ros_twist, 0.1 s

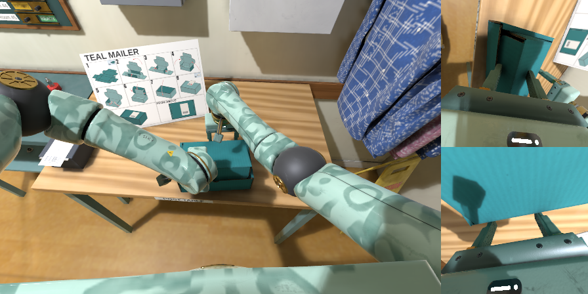R 556 -34 877, 8 -2 -100, -2 100 -2, 80. L 416 40 917, 51 0 -86, 86 1 51, 52. Base. Camera 110 -4 1456, 58 -3 -82, -5 -100 0

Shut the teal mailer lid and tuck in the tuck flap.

right_twist: {linear: {x: 0.000, y: 0.000, z: 0.000}, angular: {x: 0.00, y: 0.00, z: 0.00}}
right_gripper: {position: 0.080}
left_twist: {linear: {x: -0.029, y: 0.012, z: -0.030}, angular: {x: -0.02, y: 0.04, z: -0.02}}
left_gripper: {position: 0.080}
cmd_vel: {linear: {x: 0.000, y: 0.000}, angular: {z: 0.00}}
